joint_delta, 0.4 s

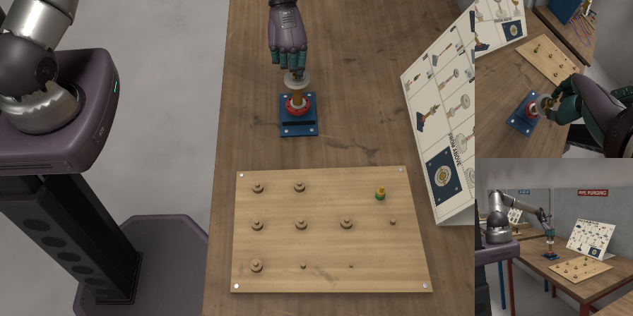R joints -71 70 -65 83 26 67 94, 530 184 1009, 1 1 -100, 14 -99 0, 16, tips 14 25 124, 15 68 125, 6 43 74, -10 40 66, -21 39 60. Torso joints 803. Base. Camera 519 -558 1689, -13 59 -80, 99 5 -13

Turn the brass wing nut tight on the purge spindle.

R685565507266657884967498t502501501i500500500r500500500l500500500 B500500500
